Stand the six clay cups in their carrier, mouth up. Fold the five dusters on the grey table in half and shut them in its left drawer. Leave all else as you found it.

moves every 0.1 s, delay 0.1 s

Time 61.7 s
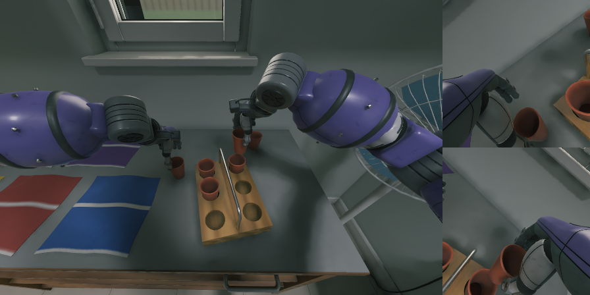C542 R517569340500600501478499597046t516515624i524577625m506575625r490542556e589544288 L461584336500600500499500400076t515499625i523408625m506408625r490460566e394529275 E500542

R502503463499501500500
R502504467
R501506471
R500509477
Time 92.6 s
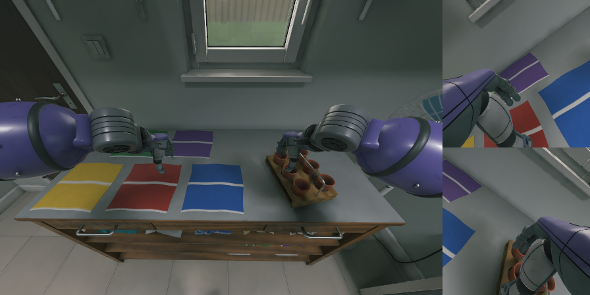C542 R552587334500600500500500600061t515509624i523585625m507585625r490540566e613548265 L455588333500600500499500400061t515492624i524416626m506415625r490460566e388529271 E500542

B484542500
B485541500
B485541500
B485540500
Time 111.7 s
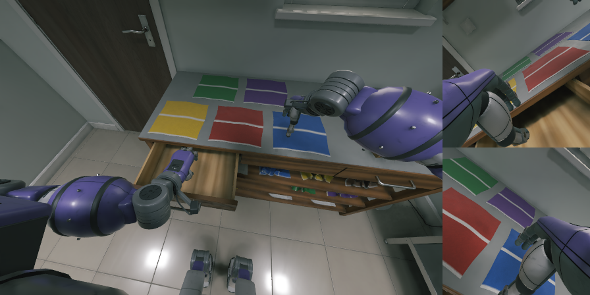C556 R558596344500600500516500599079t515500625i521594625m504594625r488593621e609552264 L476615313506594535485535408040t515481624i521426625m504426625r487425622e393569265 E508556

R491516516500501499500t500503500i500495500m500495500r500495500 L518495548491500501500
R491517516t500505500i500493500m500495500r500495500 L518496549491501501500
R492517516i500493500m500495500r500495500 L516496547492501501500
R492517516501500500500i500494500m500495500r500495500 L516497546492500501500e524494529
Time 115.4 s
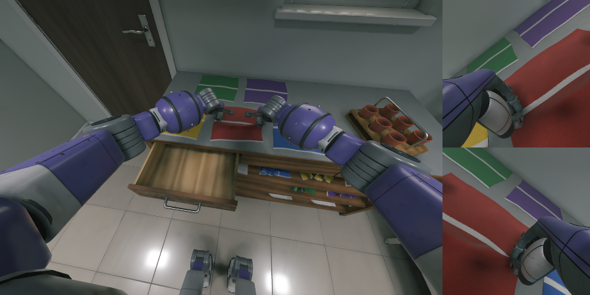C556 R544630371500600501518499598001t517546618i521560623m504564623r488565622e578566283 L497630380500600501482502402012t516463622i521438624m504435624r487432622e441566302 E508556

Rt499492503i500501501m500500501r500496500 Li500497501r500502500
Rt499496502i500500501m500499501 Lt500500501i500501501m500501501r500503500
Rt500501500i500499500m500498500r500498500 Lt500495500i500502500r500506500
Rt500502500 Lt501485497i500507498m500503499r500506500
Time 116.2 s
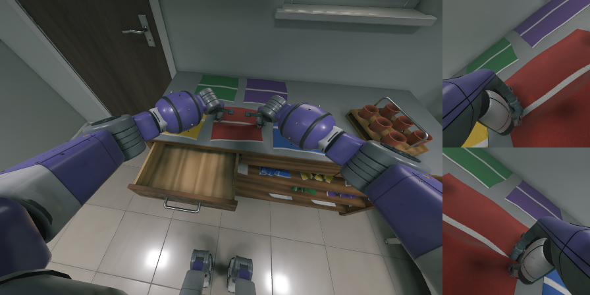C556 R544630371500600502518498598006t516540622i521558624m504562624r488558622e578566283 L497630380500600501482502402000t516452619i521443623m504441623r488440622e441566302 E508556

Rt502519491i499489496m500492498r500499500 Lt499511505i500498502m500499502r500505500
Rt502520490i500487495m500491497 Lt499509505i500499502m500500503r500505500
Rt502520490i500486495r500499500 Lt499506504i500500502m500501502r500506500
Rt503520490m500495498r500498500 Lt500500502i500502501m500503501r500506500
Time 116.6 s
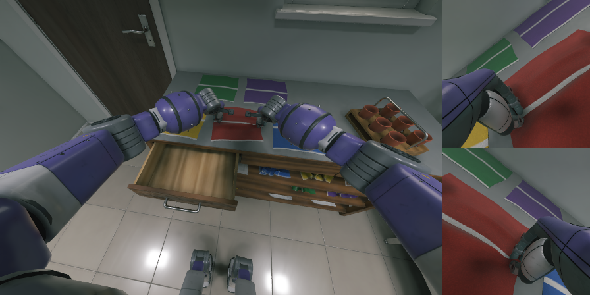C556 R544630371500600501518498598000t516545621i521558624m504556623r488557622e578566283 L497630380500600502482502402002t515459623i521443625m504443625r488445622e441566302 E508556

Ri499485494 Lt500497501i500503501m500504501r500506500
Rt503520490i499484494m501495498r500498500 Lt500496500i500505500m500505500r500505500
Rt503520490m501495498 Lt500494500i500506500m500501500
Rt503521490r500499500 Li500507499
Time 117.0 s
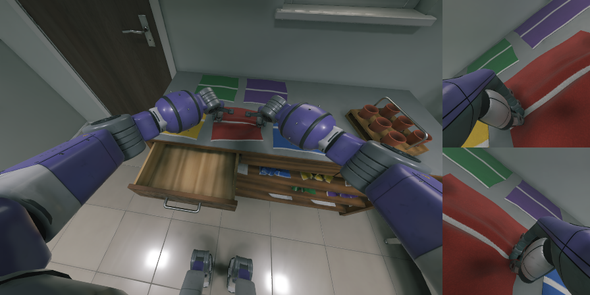C556 R545630371500600501518498598000t516545621i522557624m504556623r488555622e578566283 L497630380500600502482502402000t515458625i521446626m504445626r487452622e441566302 E508556

Ri498484493m500494498r500499500 Lt500495499m500502499
Rr500499500 Lt501485495i499511496m500508498
Rt503522489i498483493r500499500 Lt503473488i498517493m500511496
Rr500499500 Lt505464482i497522490m501511495
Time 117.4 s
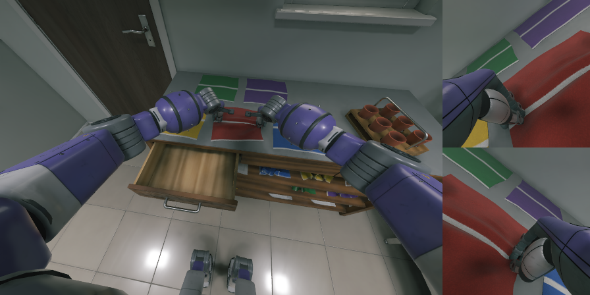C556 R544630371500600502518498598000t515545621i520557625m504556624r488554622e578566283 L498630380501600502482502402000t514456625i521449626m504449625r487453622e441566302 E508556

Lm501509495
Ri500482493m501493498r500499500
Li497521490
Lm501509496
Rt505523488i501482492m500493497r500499500
hold
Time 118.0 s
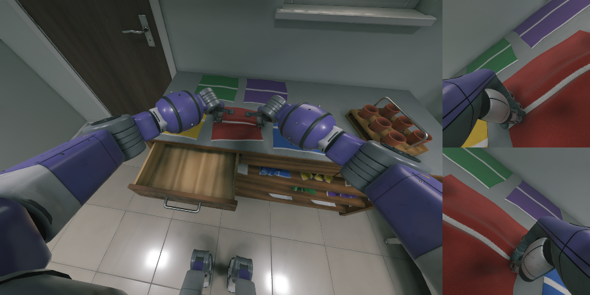C556 R544630371500600502518498598000t514545621i519557625m504555624r488552622e578566283 L498630380501600501482501402000t513454625i522450625m503451624r487453622e441566302 E508556

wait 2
L499496501
L499492501
Rt504523488 L501492501500501500500t505478490i498512494m501503497r500495500
L504497500500502500500t503490496i499507497m501502499r500498500
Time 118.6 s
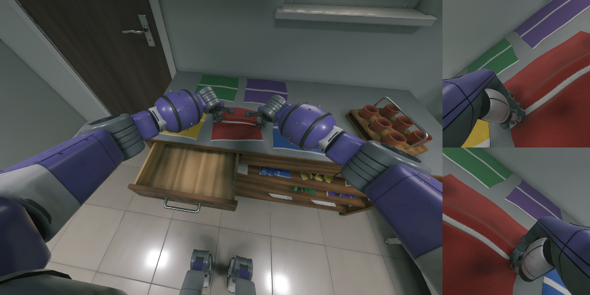C556 R544630371500600501518499598000t515545621i519557625m504555624r488552622e578566283 L497628380500600501482501402000t513453624i522450625m503451625r487453622e440566302 E508556

L505499500500503500500t502508500i500496500m500495500r500493500
L505500499500503500500t501504500i499501499m500499500r500498500
L505500499500503500500t501508500i499495500m500494500r500494500
L505501499500503500500t501511500i500489501m501490501r500490500
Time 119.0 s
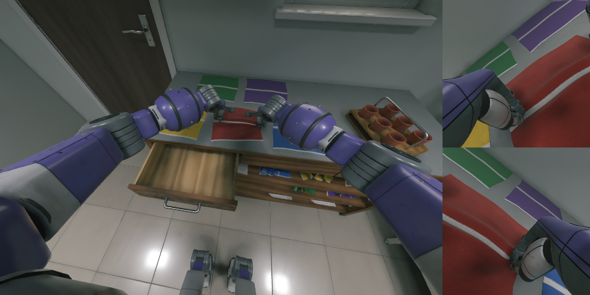C556 R544630371500600501518499598000t515545621i519557625m504555624r488552622e578566283 L499627380500600501479501402000t514457624i522447626m503448625r487447622e441565303 E508556

Lt501515500i500487500m500485501r500484500
Lt500517500i500485499m500485500r500483500
Lt500518500i500483499m500484500r500483500
Lt500518500i500482500m500482500r500488500
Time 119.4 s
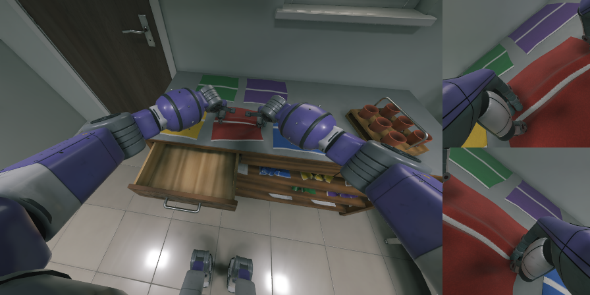C556 R544630371500600501518499598000t515545621i519557625m504555624r488552622e578566283 L500628379500600501476501403024t515473624i521433626m504433625r487432622e441565303 E508556

Lt500516500i500484500m500483500r500487500
Lr500489500
hold
Lt500502500
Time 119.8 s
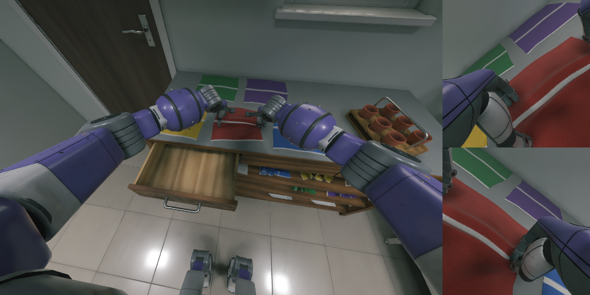C556 R544630371500600501518499598000t515545621i519557625m504555624r488552622e578566283 L500628379500600501476501403065t515493625i521413625m504413625r487414622e441565303 E508556

hold
L500502500
L500504500
L501506500
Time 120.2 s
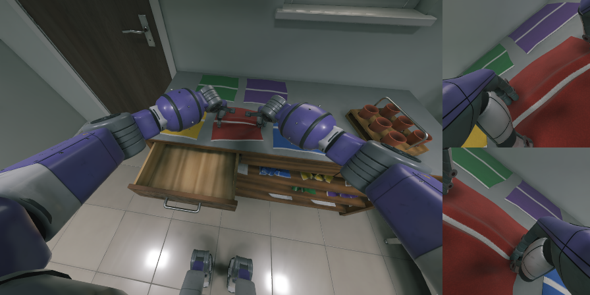C556 R544630371500600501518499598000t515545621i519557625m504555624r488552622e578566283 L500628379500600501476501403068t515495624i521412625m504412625r487411622e441565303 E508556

L501506501
L500506501
L500505500
hold
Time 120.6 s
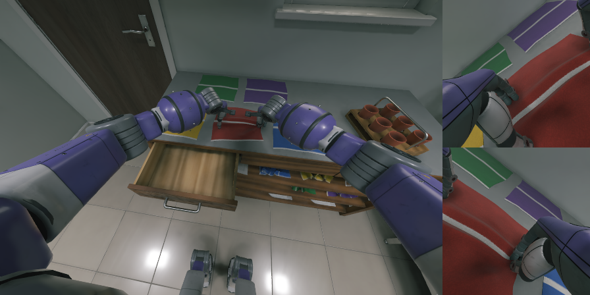C556 R544630371500600501518498598000t515545621i519557625m504555624r488552622e578566283 L500630380500600501476501403068t515495624i521412625m504412625r487411622e443566303 E508556

hold
Lt500497500i500503500m500503500r500502500
Lt501493500i499504500m500502500r500506500
Lt501482499i499510500m500505500
Lt502471497i499515499m501509499r500505500
Lm501510499r500504500
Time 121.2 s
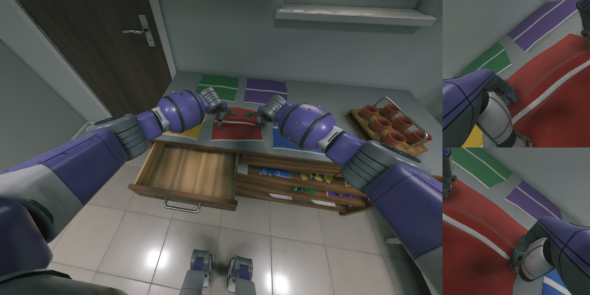C556 R544630371500600502518498598000t515545621i519557625m504555624r488552622e578566283 L500630380500600501476501403063t515493624i521417625m504412625r487416622e443566303 E508556

Lt502482497i500508499m500509499r500507500
L499503501t500494499i500505500m500508500r500510500
Lt499502501r500510500
Lt499505501i500502500r500507500
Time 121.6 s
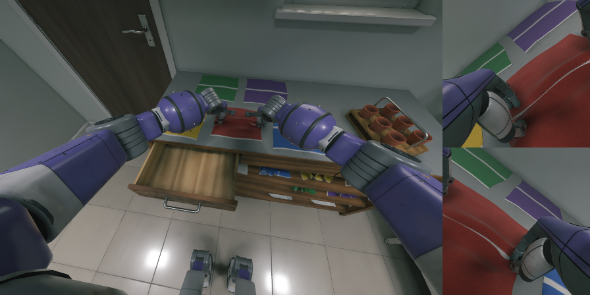C556 R544630371500600501518498598000t515545621i519557625m504555624r488552622e578566283 L500630380500600502476502403027t516468622i520428625m504424624r487424622e443566302 E508556

Lt500504501m500502500r500505500
Lt500503501m500502501
Lt500505501i501500500m500499500r500499500
Lt500510502i501495501m500495501r500492500
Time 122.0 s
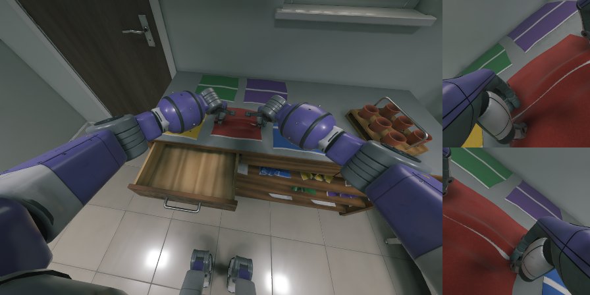C556 R544630371500600501518498598000t515545621i519557625m504555624r488552622e578566283 L500630380501600502476502403029t515472623i520429625m504428625r487432622e442566302 E508556

Lt500513501i500492500m500493500r500489500
Lt499514501i500492500r500491499
Lt499514501i500493500m500495500
Lt499513501i500498501r500498500
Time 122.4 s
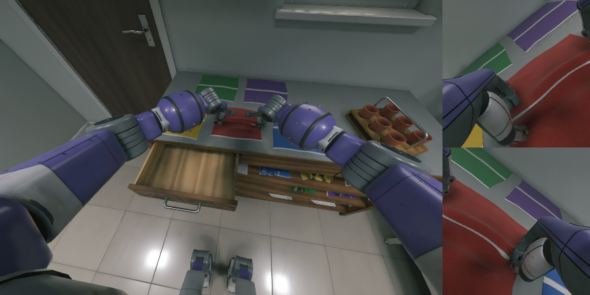C556 R544630371500600502518498598000t515545621i519557625m504555624r488552622e578566283 L500630380500600502476502403041t515478623i521422625m504422625r487422622e443566302 E508556

Lt500513501m500499501
Lt500506501i500503500m500502501r500503500
Lt500497500i500502499m500501500r500505500
Lt501488498i500505499m500502499
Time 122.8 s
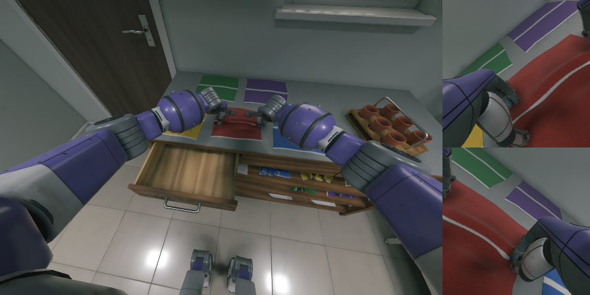C556 R544630371500600501518498598000t515545621i519557625m504555624r488552622e578566283 L500630380500600502476502403048t515483624i521420626m504420626r487421622e443566303 E508556

Lt502481497i500508499m500505499
Lt502480496i500508499m500505499r500501500
Lt501488498m500505500r500502500
Lt499515503i500496501m500501501r500498500
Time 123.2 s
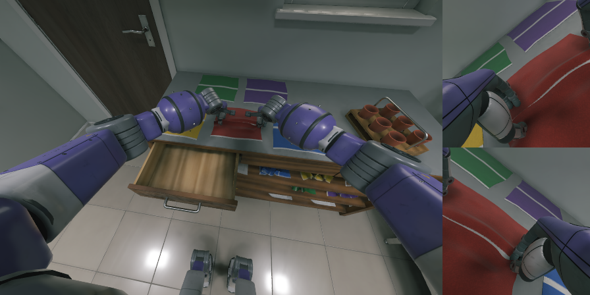C556 R544630371500600502518498598000t515545621i519557625m504555624r488552622e578566283 L500630380500600502476502403027t516467622i521428624m504423625r487425622e443566302 E508556

Li500493501
Lt499515502i500495501
Lt499512501
Lt499512501
